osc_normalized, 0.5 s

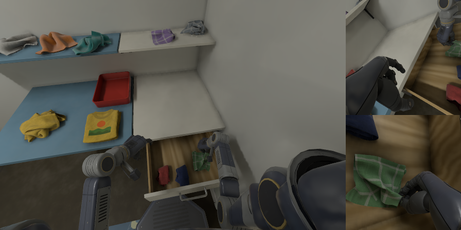R 398 -289 606, -11 -37 -92, 60 71 -36, 0, tips 12 46 123, 21 56 126, 3 56 126, -12 53 121, -29 56 110. L 370 69 843, 14 -11 -98, -76 63 -18, 42, tips 12 -8 125, 21 -88 125, 6 -44 68, -10 -41 61, -21 -40 55. Base. Head -10 52. Camera 106 -22 1426, 61 -10 -79, -17 -98 -1

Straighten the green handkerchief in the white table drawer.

[0.000, 0.000, 0.000, 0.000, 0.000, 0.000, 0.55, 0.002, -0.049, 0.004, -0.001, 0.020, -0.006, 0.002, 0.024, -0.002, 0.002, 0.015, -0.003, 0.008, 0.024, -0.007, 0.000, 0.000, 0.000, 0.000, 0.000, 0.000, 0.12, 0.000, 0.000, 0.000, 0.000, 0.000, 0.000, 0.000, 0.000, 0.000, 0.000, 0.000, 0.000, 0.000, 0.000, 0.000, 0.000, 0.000, 0.000, 0.000, 0.000]
